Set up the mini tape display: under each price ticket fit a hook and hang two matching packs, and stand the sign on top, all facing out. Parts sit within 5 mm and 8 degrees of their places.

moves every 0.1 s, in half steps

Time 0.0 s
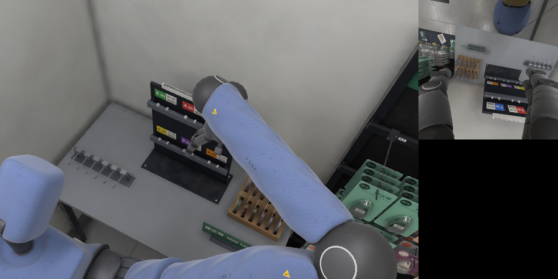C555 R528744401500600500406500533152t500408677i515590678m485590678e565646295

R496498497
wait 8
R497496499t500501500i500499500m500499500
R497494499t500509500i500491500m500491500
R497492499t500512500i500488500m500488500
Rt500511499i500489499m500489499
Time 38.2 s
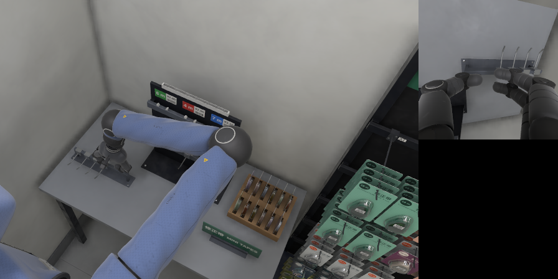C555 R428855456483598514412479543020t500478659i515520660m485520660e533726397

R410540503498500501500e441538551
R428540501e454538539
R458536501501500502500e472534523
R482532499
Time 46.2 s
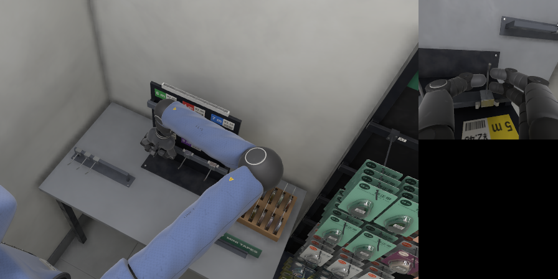C555 R476851471484598515412479543009t500483659i515514660m485514660e551723378

R498496497t500495500i500507500m500507500
Rt500499500i500502500m500501500
Rt500501500
hold
hold
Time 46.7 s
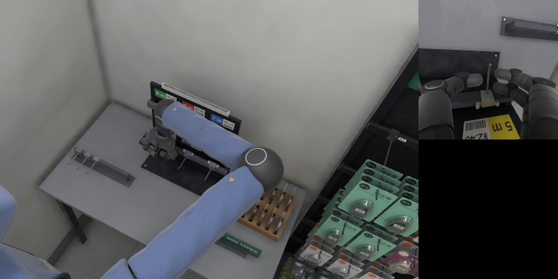C555 R476850470484597515412479543020t500478659i515521660m485520660e551723378

R497482490
R493468480
R474460475
R447462472
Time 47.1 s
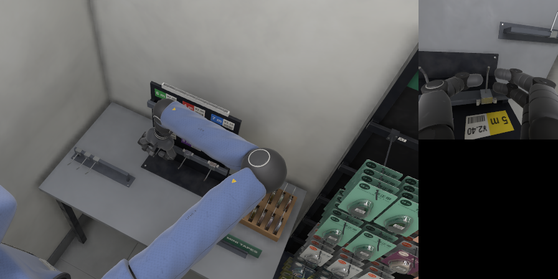C555 R474845467484597516413478543020t500478659i515521660m485520660e552720376

R420478477e476490525
R400498482498500501500e462500543
R393512487e454510552
R393522490e450522557
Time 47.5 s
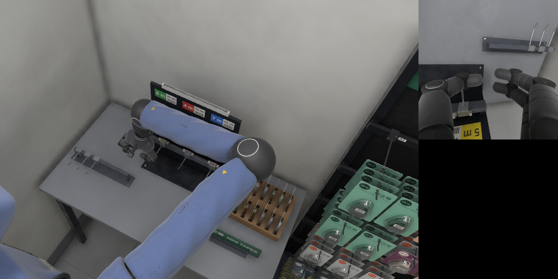C555 R454844463484597515413478544020t500478659i515521660m485520660e544719384

R395524493e444524559
R395528493498498501500e440526560
R396532495e439532558
R398532496e441534554
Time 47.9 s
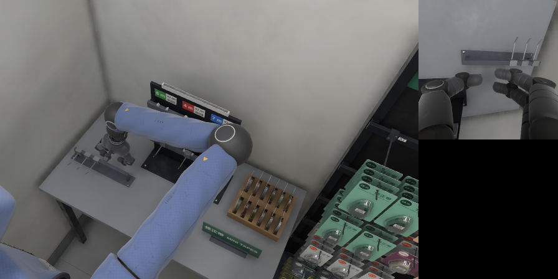C555 R431850462483598514412479543020t500478659i515521660m485520660e531723398

R396534498e432538556
R400536500e429536553
R412536499500500503500e438540544
R429536498e452538533
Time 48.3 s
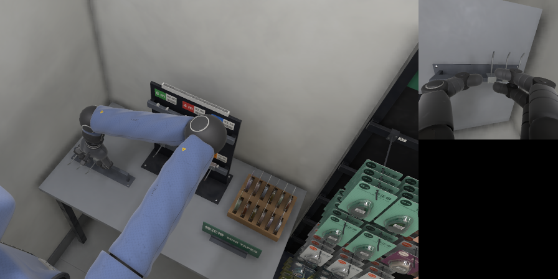C555 R410859461483598513413478543020t500478659i515521660m485520660e515731409

R460534500
R486532498
R499522498
R500512500
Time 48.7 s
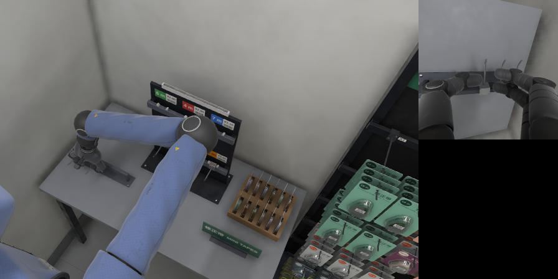C555 R405866461482597513413478543020t500478659i515521660m485520660e511736412

R499504498
hold
hold
R497498500
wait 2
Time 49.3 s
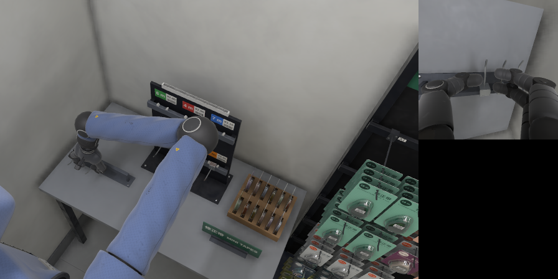C555 R405866461482597514413477543020t500478659i515521660m485520660e511737412

R499508498
R499518498
R497524500
R498524501
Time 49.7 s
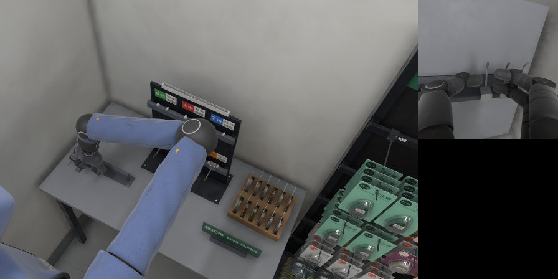C555 R405870461482597513413478544020t500478659i515521660m485520660e511740413

R499522498500500500500
R499516498
R499508498
Re498498501
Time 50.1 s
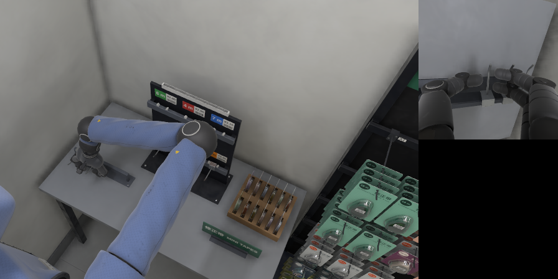C555 R405874461481597513413477544020t500478659i515521660m485520660e511743413

hold
R497498500t500504500i500496500m500496500
R497500500t500505500i500495500m500495500
Ri500495500m500495500
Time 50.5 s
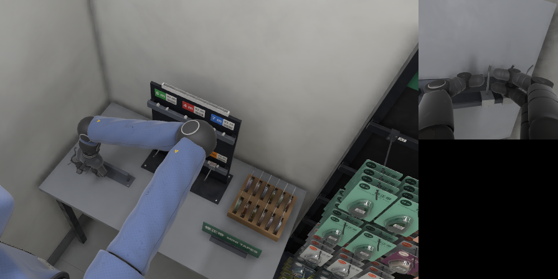C555 R405874461482597513413477544012t500482659i515517660m485516660e511742413

Rt500504500i500495500m500495500
Rt500503500i500495500m500495500
Rt500503500i500495500m500495500
Rt500504500i500495500m500495500
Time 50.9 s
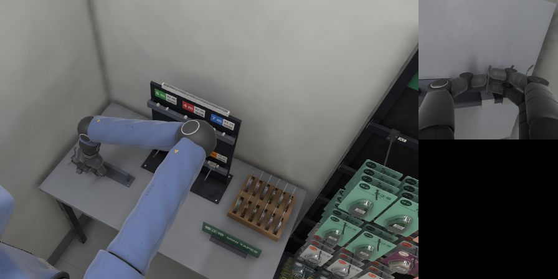C555 R405874461481597513413477544003t500486659i515511660m485511660e511742413

Rt500504500i500495500m500495500
Rt500504500i500496500m500499500
Rt500500499i500499499m500499499
Rt500502498i500498498m500497498
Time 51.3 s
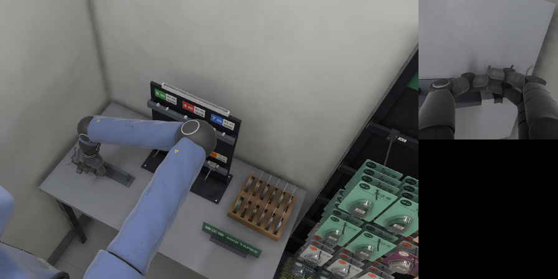C555 R405874461482597513413477544000t500488659i515509661m485509660e511742413

hold
Rt500503498i500497498m500496498
Ri500497499
R499496498t500502499
R499492498m500497499
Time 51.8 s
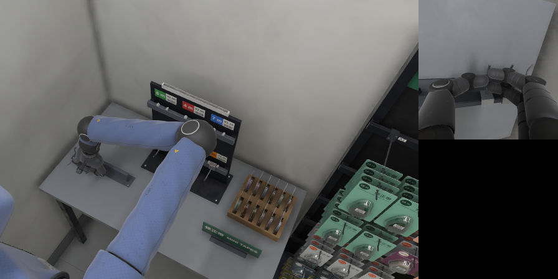C555 R405874461482597513413477544000t500489658i515508660m485508660e511742413

R497484500
R497474500t500503499
R497466500
R500460497t500504498i500497499m500497499
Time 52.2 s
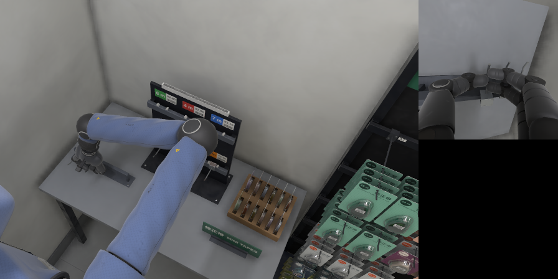C555 R405869461481597513413477544000t500489658i515508660m485508660e512739412

R516446495t500505497i500496498m500496498e521464484
R537434493e531450474
R558432487499500498500t500506496i500495497m500495497
R574430485
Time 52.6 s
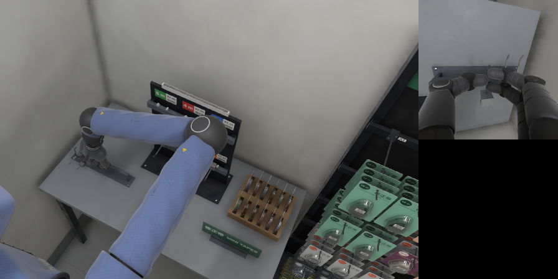C555 R413856460482597514413478543000t500489659i515508660m485507660e519729407

R580430483
R580434480497500500500t500507496i500494497m500494497e563452443
R581434482
R580436480498500497500t500508495m500493496
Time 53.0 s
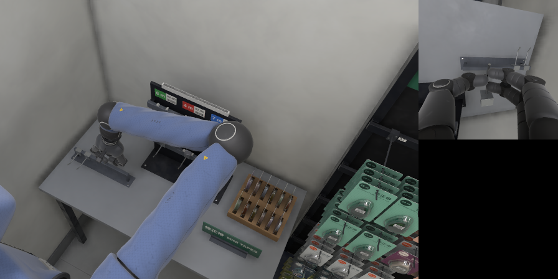C555 R431841456482597513413478544000t500489659i515508660m485507660e534718394

R582436479t500509495i500493496m500492496
R580436480e554458432
R583436481e552458429
R582436479t500510494i500492496m500491495e551466427
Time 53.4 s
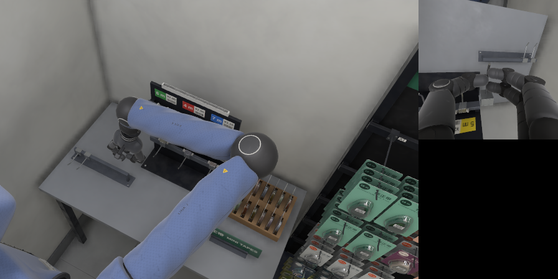C555 R450828451483598513412479544000t500489659i515508660m485507661e546708378

R584436479e547468425
R584438479498500497500
R583440481
R583440481
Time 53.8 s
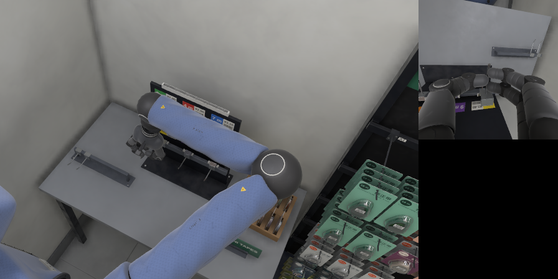C555 R470814447484598512412480544000t500489659i515508660m485507661e557702361

R586440481e534474425
R586440481
R587440483498502497500
R586442485
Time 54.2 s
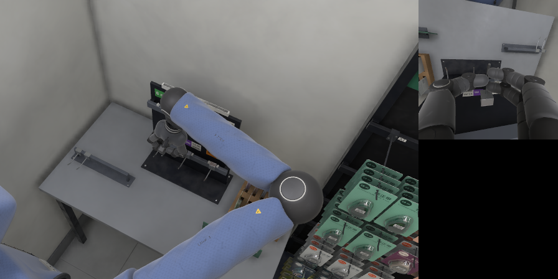C555 R490802443484598512412481544000t500489659i515507660m485507661e564696345

R586444485e517480440
R588442487e514478442
R585442487e512484449
R586446488498500497500e508482454
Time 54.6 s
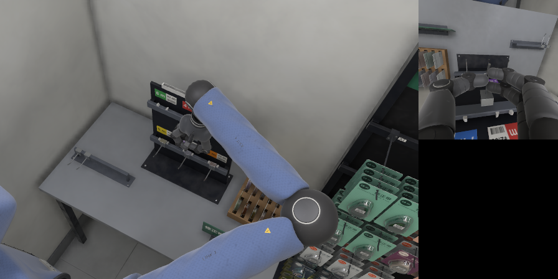C555 R510790440485598512412481544000t500489659i515507660m485507661e568692331

R580452493e494464462
R569464499e488462471
R545486507
R524506515
